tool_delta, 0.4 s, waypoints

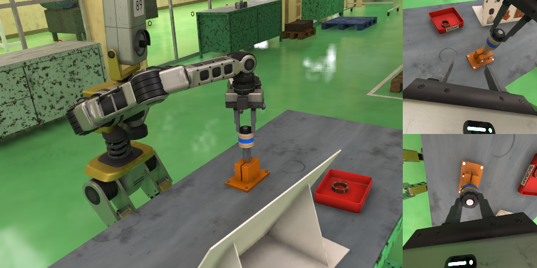R 100 471 1087, 0 100 0, 96 0 -26, 37. L 139 462 1235, 19 66 -73, -97 0 -25, 72. Base. Camera 663, -4 40 91, 100 9 0

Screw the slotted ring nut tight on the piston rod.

R500500500500500550463 L500500500 B500500500
